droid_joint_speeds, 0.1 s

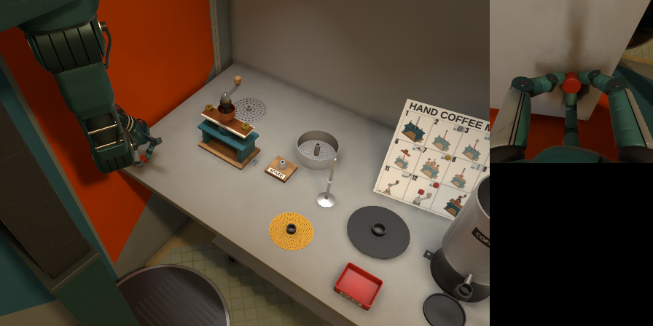R joints -67 5 73 -41 -74 -90, 273 271 767, 0 0 -100, -97 23 0, 22, tips 0 -19 152, 17 10 153, -17 10 152. Torso joints 790. Base. Camera -157 -611 1774, 48 45 -75, 67 -74 -2

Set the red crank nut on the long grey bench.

[-0.01, 0.01, -0.02, 0.00, 0.01, 0.02, 0.95, 0.000, -0.020, 0.010, 0.020, 0.010, 0.010, -0.020, 0.010, 0.010, 0.000, 0.000, 0.000, 0.00]
